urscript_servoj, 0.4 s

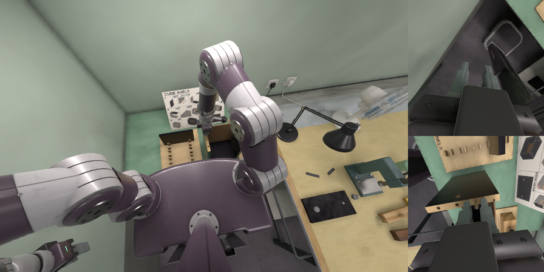R joints -19 38 26 109 -1 6 -70, 366 -86 1093, 1 0 -100, 100 -1 1, 19. L joints 120 -2 23 131 0 27 -90, -63 402 1265, -1 1 -100, 49 -87 -1, 30. Torso joints 994. Base. Camera 0 -9 1847, 41 -8 -91, -18 -98 0
servoj([-0.3236, 0.6579, 0.4609, 1.9077, -0.0184, 0.1067, -1.2235]) # right
rq_move(203) # right
servoj([2.0951, -0.0298, 0.4033, 2.2799, -0.0056, 0.4765, -1.5742]) # left
rq_move(175) # left
set_torso([0.994])
set_base([0.000, 0.000, 0.0000])

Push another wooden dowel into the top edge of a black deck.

servoj([-0.3233, 0.6216, 0.4482, 1.9273, -0.0140, 0.1361, -1.2287]) # right
set_base([0.000, 0.000, 0.0003])
